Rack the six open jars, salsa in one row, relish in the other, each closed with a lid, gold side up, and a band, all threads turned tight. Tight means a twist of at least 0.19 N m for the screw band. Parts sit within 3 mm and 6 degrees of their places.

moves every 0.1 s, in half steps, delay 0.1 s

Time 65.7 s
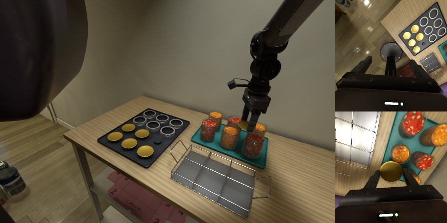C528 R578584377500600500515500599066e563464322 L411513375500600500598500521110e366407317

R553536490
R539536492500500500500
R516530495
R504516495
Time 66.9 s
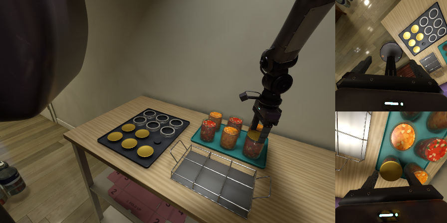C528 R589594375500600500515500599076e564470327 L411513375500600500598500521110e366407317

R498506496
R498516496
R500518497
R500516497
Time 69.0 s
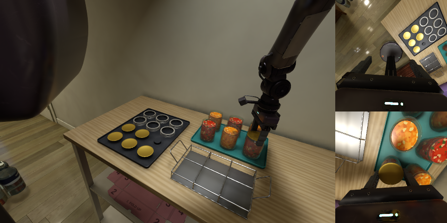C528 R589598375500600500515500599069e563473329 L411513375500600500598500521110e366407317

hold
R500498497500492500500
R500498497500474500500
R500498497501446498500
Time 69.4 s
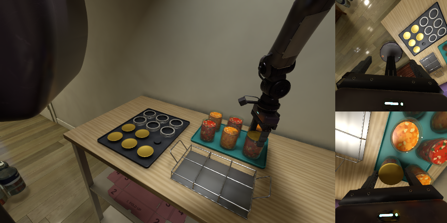C528 R589598375500600500510500600076e563473329 L411513375500600500598500521110e366407317

R498498496501416498500
R497496498500398500500
R498496499500392500500
R500498497500392500500
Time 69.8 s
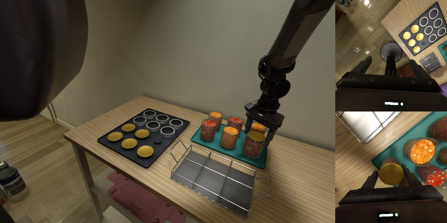C528 R589598375500600500447500585076e563473329 L411513375500600500598500521110e366407317

R500498497500394500500
R498498499500408500500
R498498496500434500500
R498498496500462500500
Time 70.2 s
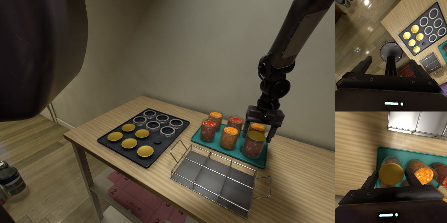C528 R589598375500600500404500527076e563473330 L411513375500600500598500521110e366407317

R498498499500484500500
hold
R498498496
hold
R498498496502500501474
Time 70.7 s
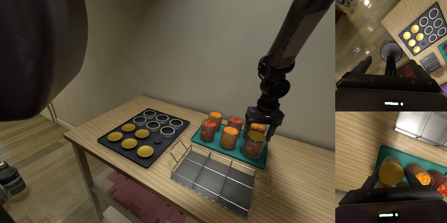C528 R589598375500600499401500515076e563473330 L411513375500600500598500521110e366407317

hold
hold
hold
hold
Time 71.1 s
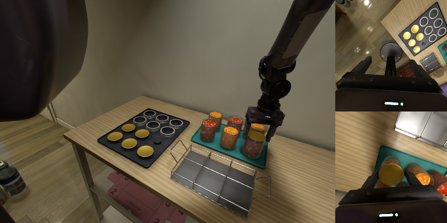C528 R589598375499600500401499515076e563472330 L411513375500600500598500521110e366407317

hold
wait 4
R498496499501500498522
hold
hold
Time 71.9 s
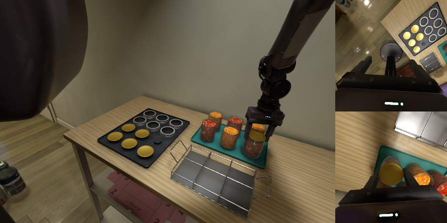C528 R589598375500600500401500515066e563472330 L411513375500600500598500521110e366407317

hold
hold
R498498496
hold
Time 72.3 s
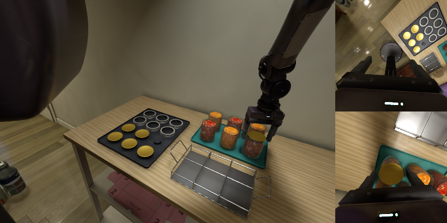C528 R589598375500600500401500515088e563472330 L411513375500600500598500521110e366407317

hold
R500488497
R497470498
R490446500e502474481
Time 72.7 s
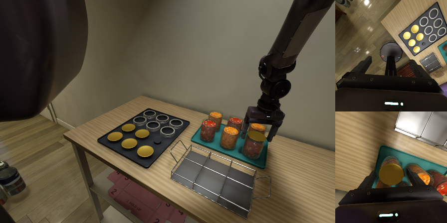C528 R589597375500600500401500515088e563472330 L411513375500600500598500521110e366407317

R479422504500498500500e502466471
R453418515500492500500
R419434526500486500500
R394464539500482500500
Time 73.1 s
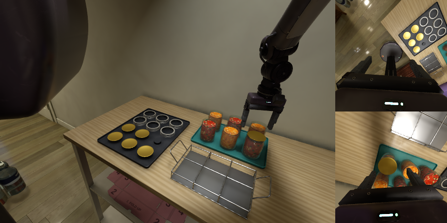C528 R584583377500600501401500513088e563463323 L411513375500600500598500521110e366407318

R385498545499482502500
R379520545499482502500
R380526544500480500500
R381526542500480500500
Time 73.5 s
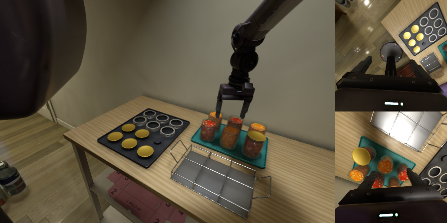C528 R559581387500600500400500499088e563467327 L411513375500600500598500521110e366407318

R380526541500480500500
R380524541500480500500
R380524541500480500500
R380530544500482500500
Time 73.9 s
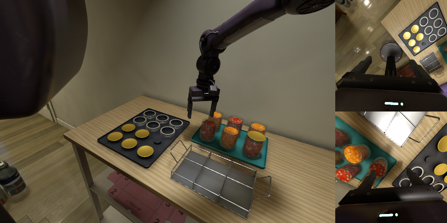C528 R533587397500600500401500483088e561483338 L411513375500600500598500521110e366407318

R383538543500482500500
R401548537500480500500e443566564
R425562525500480500500
R453560515503484500500
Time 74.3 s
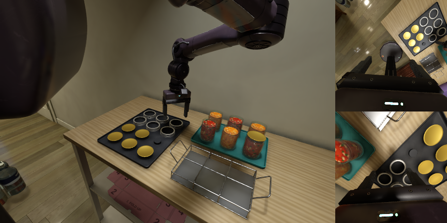C528 R509596407500600499405500468088e550500353 L411513376500600500598500521110e366407317

R480548503503488500500
R494530498
R500510497500498500500
R500500497
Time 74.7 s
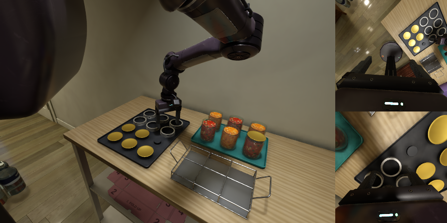C528 R502607410500600500408500460088e544506357 L411513375500600500598500521110e366407317

hold
hold
hold
L501502496498498499500
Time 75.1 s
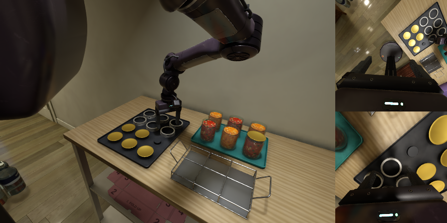C528 R502607410500600500409500459088e544506357 L411513375500600500598500521110e366407317

L506504492498496496500
L512508491496494495500
L515514491495492494500
L519518489493490492500
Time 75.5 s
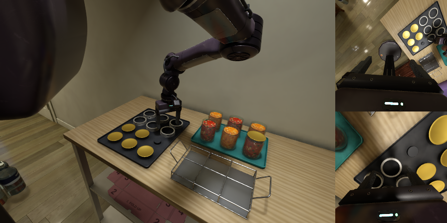C528 R503607410500600500409500459088e544506357 L412514375502600498597498524110e365408319

L525520487491486488500
L529520485490484487500
L532522482488480486500
L537524478484478485500
